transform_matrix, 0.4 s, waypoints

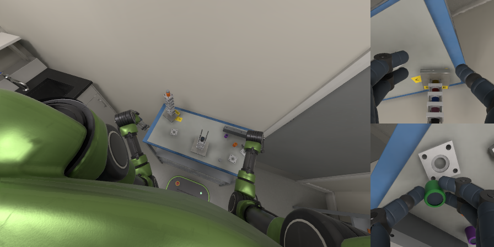R 516 -290 69, -1 0 -100, -67 74 0, 17, tips 0 -17 145, 12 16 145, -12 19 147. L 383 431 183, 26 -16 -95, 50 86 0, 58, tips 0 38 145, 12 -37 146, -12 -37 147. Base. Camera 94 23 910, 46 17 -87, 34 -94 0
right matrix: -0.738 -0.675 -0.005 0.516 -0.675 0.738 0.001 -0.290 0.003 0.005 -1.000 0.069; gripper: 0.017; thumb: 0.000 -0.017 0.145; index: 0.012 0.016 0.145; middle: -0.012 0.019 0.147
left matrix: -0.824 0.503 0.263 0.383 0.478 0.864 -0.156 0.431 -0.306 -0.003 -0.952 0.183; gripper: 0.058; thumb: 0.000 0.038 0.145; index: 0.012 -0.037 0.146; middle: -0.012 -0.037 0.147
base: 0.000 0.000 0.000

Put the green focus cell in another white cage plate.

right matrix: -0.538 -0.843 -0.002 0.491 -0.843 0.538 0.003 -0.295 -0.001 0.003 -1.000 0.068; gripper: 0.002; thumb: 0.000 -0.011 0.143; index: 0.012 0.014 0.145; middle: -0.012 0.011 0.144
left matrix: -0.824 0.503 0.262 0.384 0.478 0.864 -0.156 0.431 -0.305 -0.003 -0.952 0.183; middle: -0.012 -0.037 0.146
